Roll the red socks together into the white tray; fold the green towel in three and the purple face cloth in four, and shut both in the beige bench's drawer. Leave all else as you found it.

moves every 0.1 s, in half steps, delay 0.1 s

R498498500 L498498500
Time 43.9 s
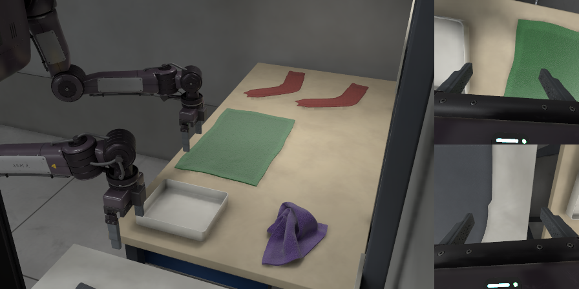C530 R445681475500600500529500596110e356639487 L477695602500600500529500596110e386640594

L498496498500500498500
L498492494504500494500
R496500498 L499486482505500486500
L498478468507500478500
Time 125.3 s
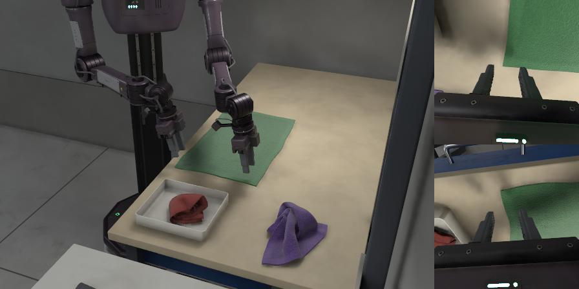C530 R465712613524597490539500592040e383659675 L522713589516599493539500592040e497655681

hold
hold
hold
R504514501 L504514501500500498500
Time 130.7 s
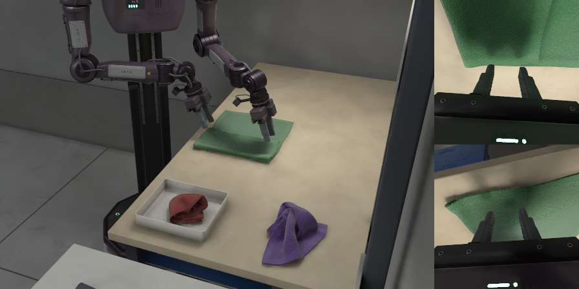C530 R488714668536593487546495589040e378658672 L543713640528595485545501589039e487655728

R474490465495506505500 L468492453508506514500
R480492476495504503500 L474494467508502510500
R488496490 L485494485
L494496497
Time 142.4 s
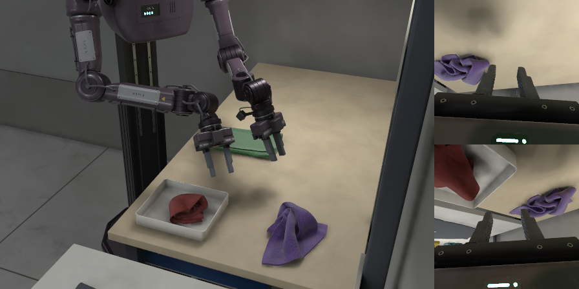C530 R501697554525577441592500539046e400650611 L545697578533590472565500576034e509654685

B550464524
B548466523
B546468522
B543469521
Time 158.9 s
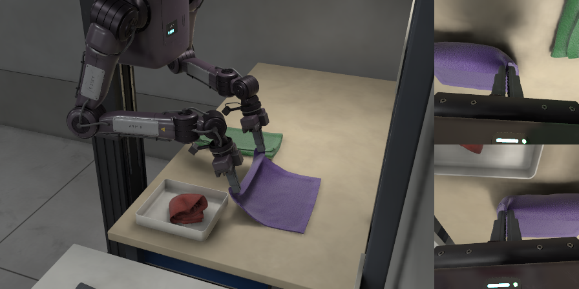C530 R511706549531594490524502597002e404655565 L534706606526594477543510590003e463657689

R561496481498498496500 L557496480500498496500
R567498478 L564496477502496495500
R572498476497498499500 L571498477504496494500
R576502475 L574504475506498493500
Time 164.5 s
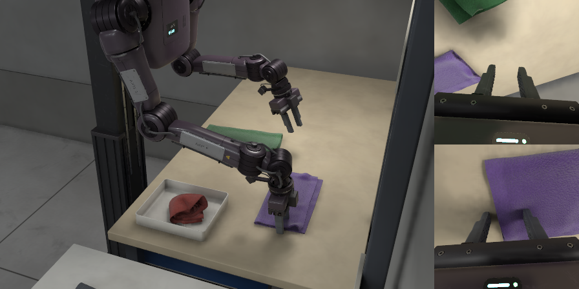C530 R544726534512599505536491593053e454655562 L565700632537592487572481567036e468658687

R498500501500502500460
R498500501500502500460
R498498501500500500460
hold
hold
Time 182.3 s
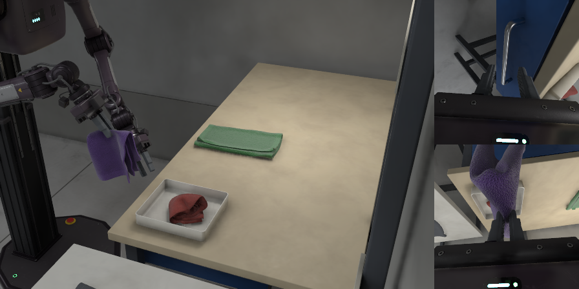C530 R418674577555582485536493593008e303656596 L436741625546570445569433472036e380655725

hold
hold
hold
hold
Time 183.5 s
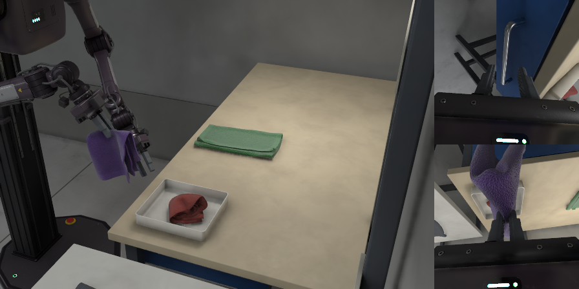C530 R418674577555582485536493593008e303656596 L436741625546570445569433472036e380655725

hold
hold
hold
hold
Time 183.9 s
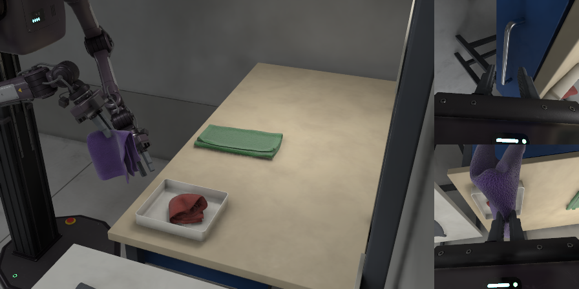C530 R418674577555582485536493593008e303656596 L436741625546570445569433472036e380655725

hold
hold
hold
L511520485
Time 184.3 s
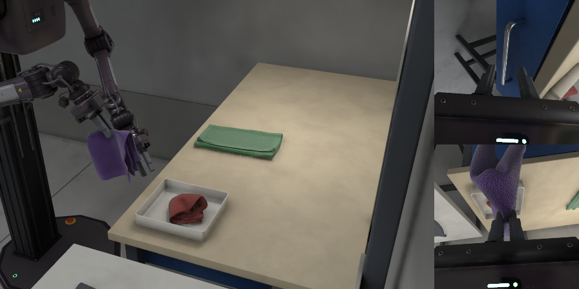C530 R418674577555582485536493593008e303656596 L436741625546570445569433472036e380655725

L524540469
L530546462
L527544465
L521534472
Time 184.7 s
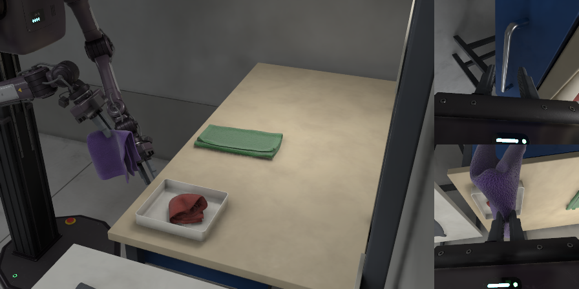C530 R418674577555582485536493593008e303656596 L440748619546570445569433473036e383656715

L514522481
L505510491
hold
L499500503
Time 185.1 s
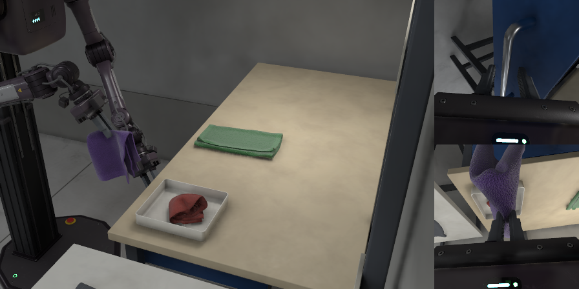C530 R418674576555582485536493593008e303656596 L444754614546570445569433473036e385657705

L499500503500500500464
hold
hold
hold
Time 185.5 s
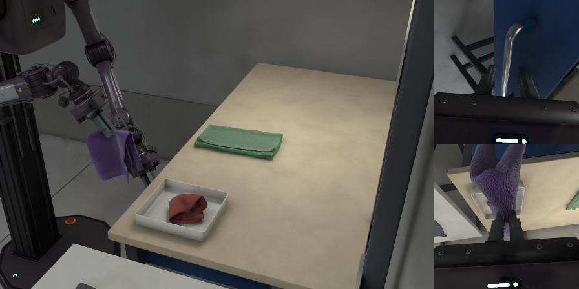C530 R418674577555582485536493593008e303656596 L444754615546570445569433472036e385657705

hold
hold
hold
hold
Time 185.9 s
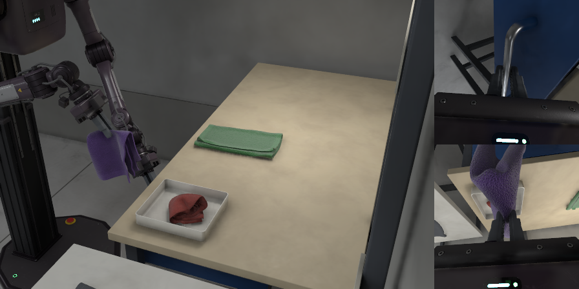C530 R418674576555582485536493593008e303656596 L444754615545570445569433472011e385657705

L497498503
L486498508
L469498515
L443498525
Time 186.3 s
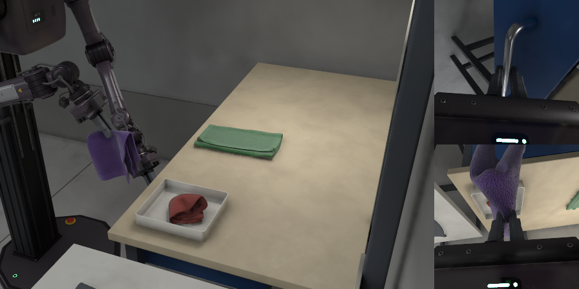C530 R418674576555582485536493593008e303656596 L444754615546570445569433473011e385657705

L419498535
L402498541501502504500
L393498545502502506500
L389500547504502511500
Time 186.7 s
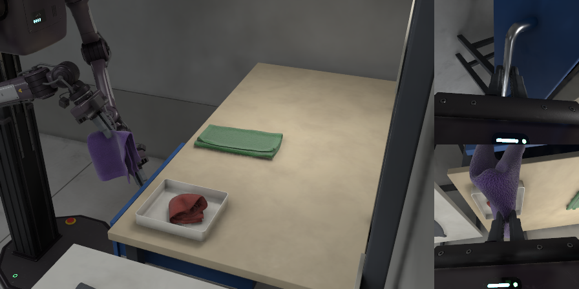C530 R418674576555582485536493593008e302656596 L430754620546570445569433473011e377658714

L388500547507502517500
L388500547507502519500
L384500549507502519500
L384500549507502519500
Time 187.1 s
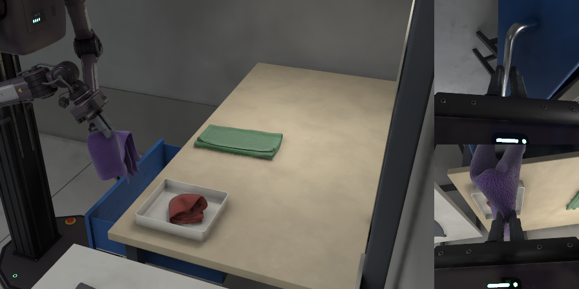C530 R418674576555582485536493593008e302656596 L408754629539576448575441471011e368656725

L383500551507502519500
L383500551507502519500
L383502551508502520500
L383502551508502520500
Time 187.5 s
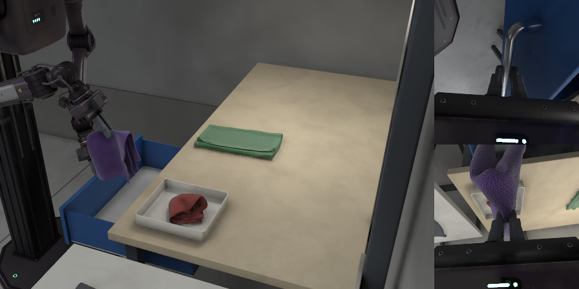C530 R418674576555582485536493593008e302656596 L386754637530582451581451468011e360653734

L383502551510502520500
L394502547509502518500
L409502541508502514500
L427502534505502513500
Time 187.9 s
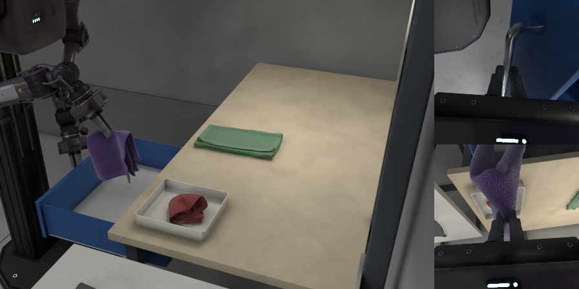C530 R418674576555582485536493593008e303656596 L365754646520587455586462466011e353649740

L442504528504502511500
L463504519
L476504514505502507500
hold
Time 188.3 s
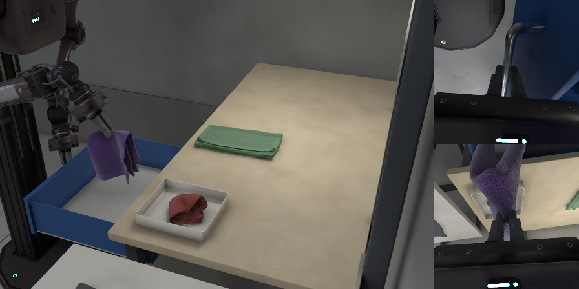C530 R418674576555582485536493593008e303656596 L355754649517588456588466466011e350647742

hold
hold
hold
hold
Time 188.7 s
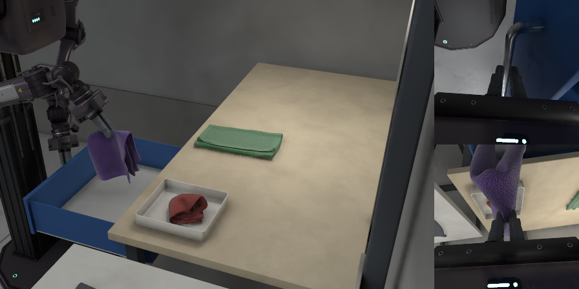C530 R418674576555582485536493593008e303656596 L355754650516588456588467466011e351647742

hold
hold
hold
hold
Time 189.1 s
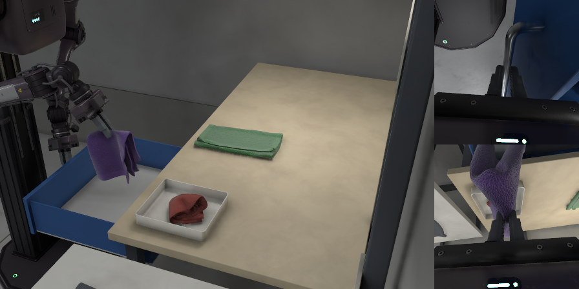C530 R418674576555582485536493593008e303656596 L355754650516588456588467466011e351647742

hold
R500508526502500499500
R502518553504500500500
R501524566505498502500
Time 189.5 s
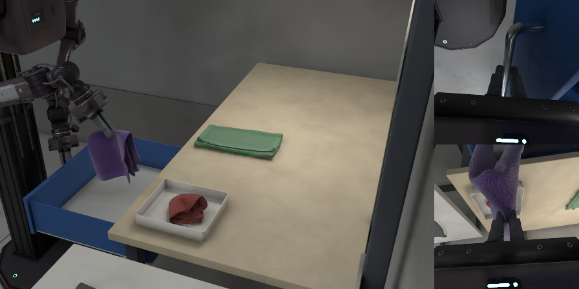C530 R418675579555583486536492593008e302656593 L355754650516589456588467466011e351647742

R502530575507498501500
R502538585509500501500
R502546590509500501500
R501554588511498500500
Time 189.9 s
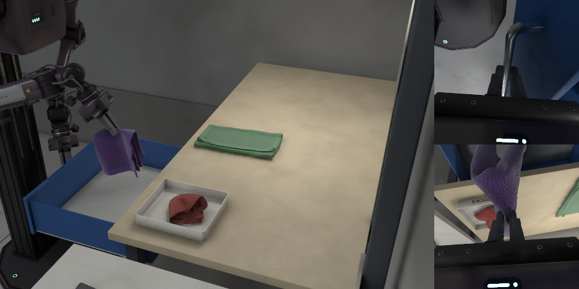C530 R419682594553584490536488592008e304653576 L355754650516589456588467466011e351647742

R502560585511498500500
R504568580512498502500
R504574569512500502500
R503582555511500500500
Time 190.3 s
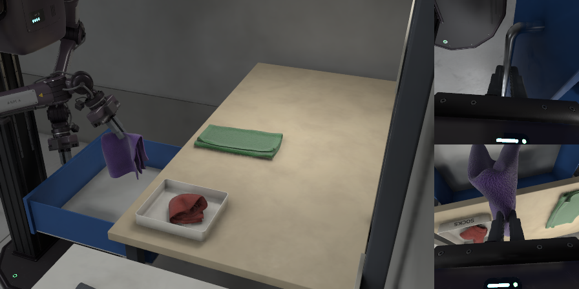C530 R420696612552585496536483592008e313653571 L355754650516589456588467466011e351647742

R504590537509498501500
R504596520509498501500
R504596509e509508527
R505596496e517506517
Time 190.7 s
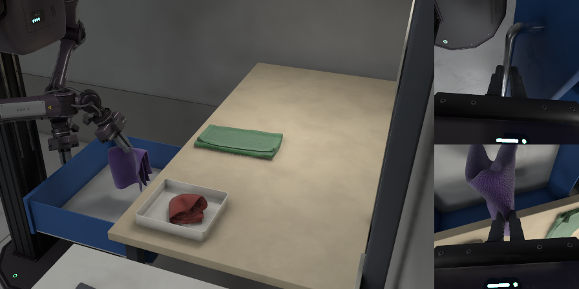C530 R422716620551586501536477590008e314656579 L355754650516589456588468466011e351647742

R510592481e520506513
R510584461
R511574442
R509568432
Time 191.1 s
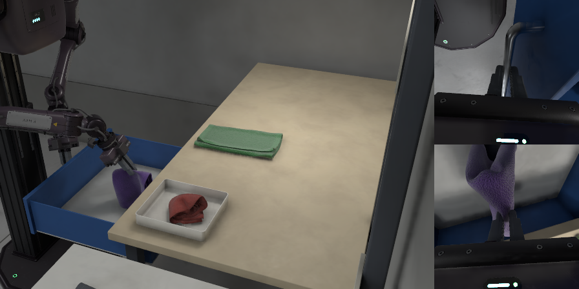C530 R424737616551586502536477590008e318657582 L355754650516589456588468466011e351647742

R508564428
R502564426
R497562428
R492556437
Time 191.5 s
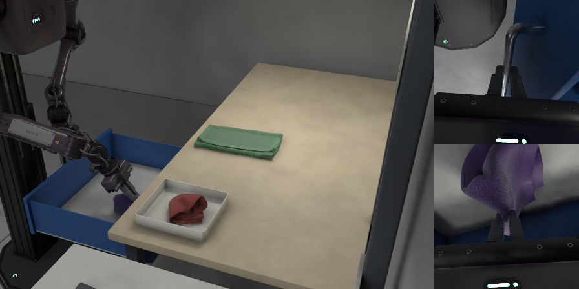C530 R426752600551586502536476590008e323657581 L355754650516589456588468466011e351647742

R490546448
R489538461
R491528473500502500540 L485504510503502503524
R495514487
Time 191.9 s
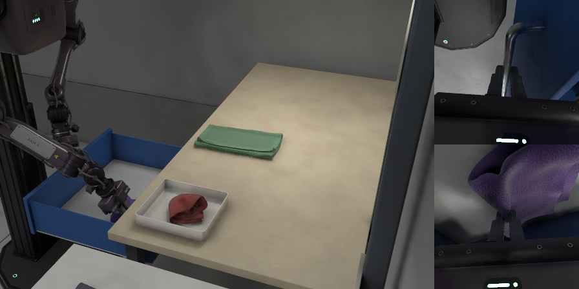C530 R425764588551586502536476590008e329657580 L355754650516589456588468466011e351647742

hold
hold
R498498501
hold
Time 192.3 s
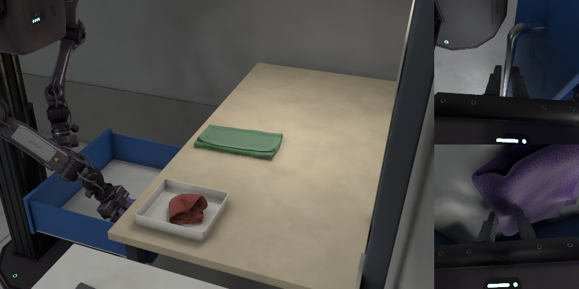C530 R424766586551586502536476590038e330657580 L354754650515589457588468465023e350647742

hold
hold
L500498500498500501500
R496494500 L497492503491500504500
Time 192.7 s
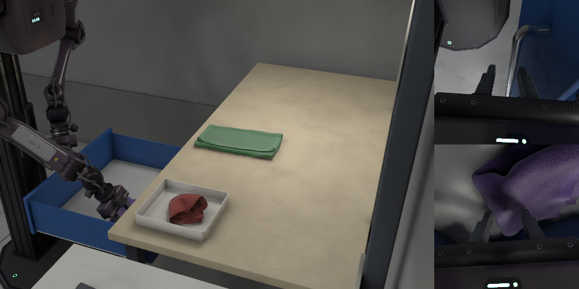C530 R424766586551586502536476590048e330657580 L354754651514589457588469464035e350647742

R492490497503500501500 L497484508484502509503
R490486496508498503500 L496478512481504512500
R491482495511496506503 L497472514482504514505
R487472494508500514500 L499460520489500515500
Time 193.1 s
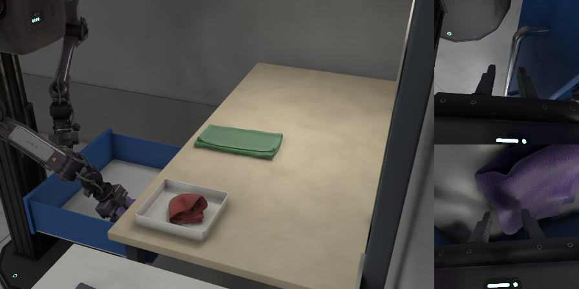C530 R423764585550586505536474590048e328656578 L353751652508585449589471466035e353644747

R483466494505504522500e490492476 L501450523497496514500
R481466495502506525500 L505450522506494510500
R482468499500506526500 L506456519514492507504
R487474501489510520500 L509464516516492507500
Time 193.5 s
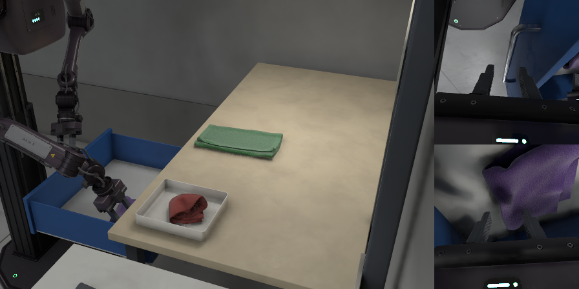C530 R420758584538592507542476588051e326655574 L354742657501584446593479469040e358638756

R489476500477516512503 L510468515515492505503
R483470505478514509500 L520462518521490504500
R478462505484508509500 L528450521528486506503
R476458505496504510500 L536446520532484504500
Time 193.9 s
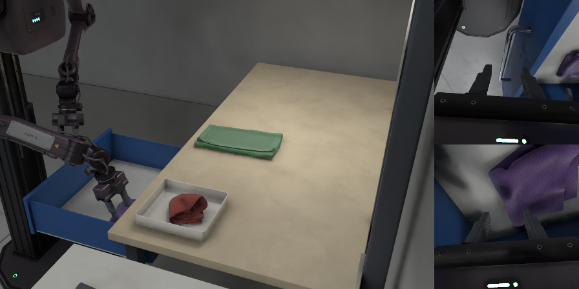C530 R417751584527596492552492585054e325655574 L357733660500591458595487473047e359634759

R477456507503504512503 L544448519532484504504
R474450510507506517500 L559448517530482501500
R474444515507506517503 L572446518527478498505
R473438519506508509500 L584448516516478496500
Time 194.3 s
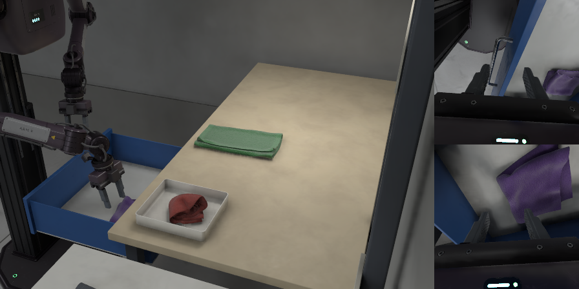C530 R412741586517598491556498583057e320656576 L367721665501598481599495484054e359634759

R474436526505510496500 L592452515504478494500
R477436533504510490500 L597458515498478490500
R480436536506512487500 L600464514497478486500
R487440542507512486500 L608470512496478484500
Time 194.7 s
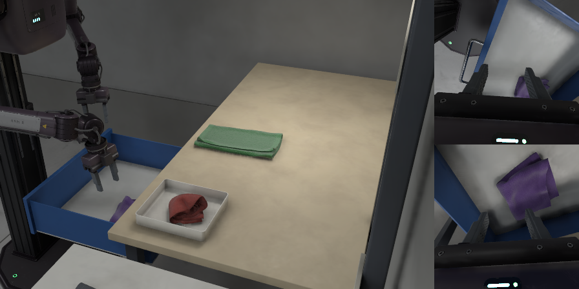C530 R407728591517598494561494579060e311656582 L387711668508599487600492500059e344636754

R493444548507510486500 L610476512498478484500
R499448556508510488500 L610480512498478484500
R503454561509512490500 L611482509498478486500
R506462564510510494500 L610486510499478492500
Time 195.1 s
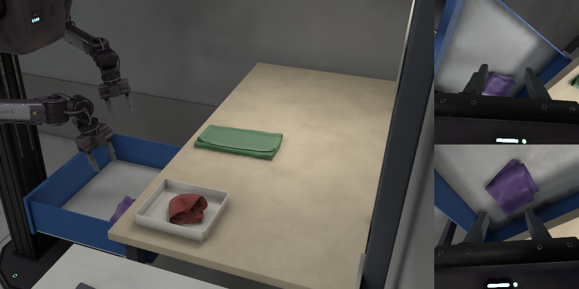C530 R405715602526596498566483573060e303655583 L411705671521597487597481517059e338643742

R509468565507510495500 L608490511499480498500
R512474566502510499500 L603494510502480510500
R512480562499508503500 L600494507502478521500
R511484560495508504500 L590496505502480527500
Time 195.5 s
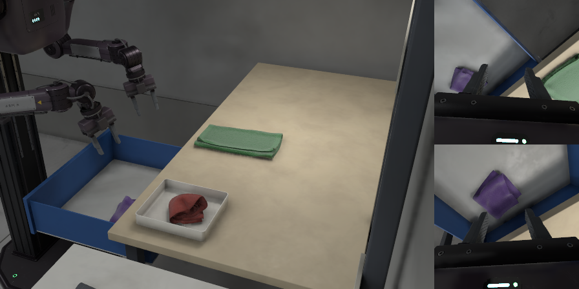C530 R407708616529596500572478566060e308656582 L435704674523597491593481532059e343655716

R511488558493508505500 L584500505504482531500
R511490558493506505500 L583500508505484533500
R511490558495504504500 L583498508506486530500
R511490554494502502500 L578498507505492524500
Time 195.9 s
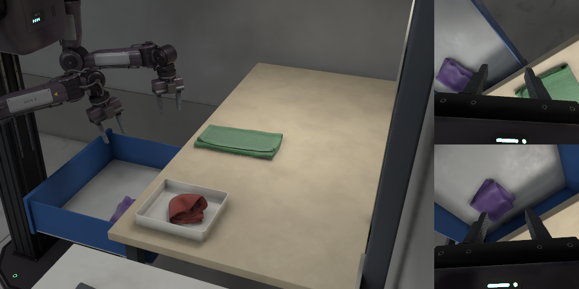C530 R410705629526597494576484563060e322657580 L455704674501600494589502545059e367659693

R511492549 L569500507505498517500
R509496539 L556500505504500511500
R503498529 L540500503
R500496515 L520498501
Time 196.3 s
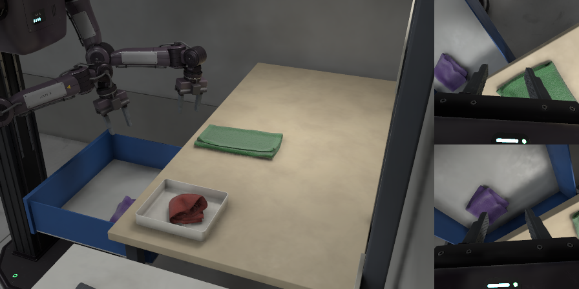C530 R413704640524597491577486563060e332657584 L471704676485599498586514548059e390654691

L504498500500500500500
L497498499
hold
hold
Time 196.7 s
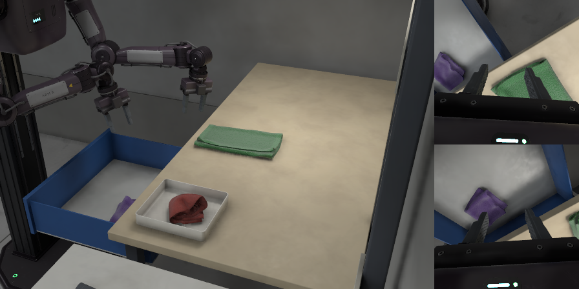C530 R413703642524597492577486563060e333657585 L474704676485599498586515548059e394653692

hold
hold
L497498497
hold
hold
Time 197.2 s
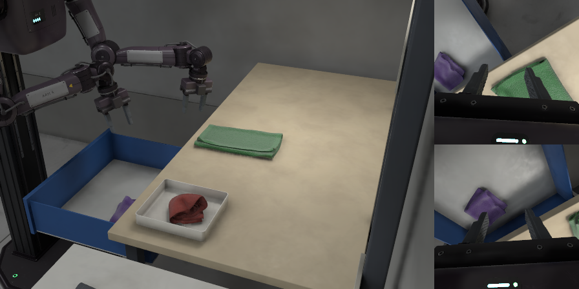C530 R413704642524597492577486563060e333657585 L474704676485599498586514548059e394653692

hold
B500502499
B500508496
B500516492
B499524487
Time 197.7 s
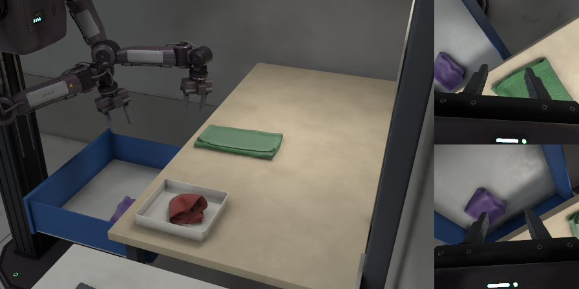C530 R413703642525597492577486562060e333657586 L474704676485599498587514548059e394653693

B499532483
B500539479
B500545476
B500550473
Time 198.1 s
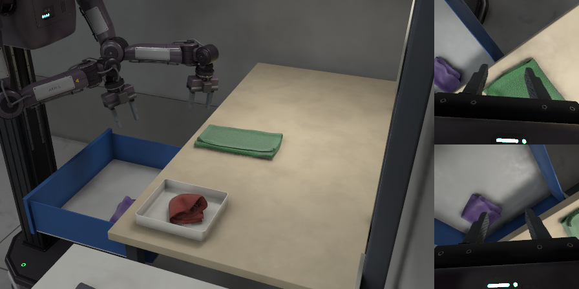C530 R418703652524597490580486558060e334657598 L481704682485599499589514543059e401653702

B500555471
B500558470
B500559469
B500559468
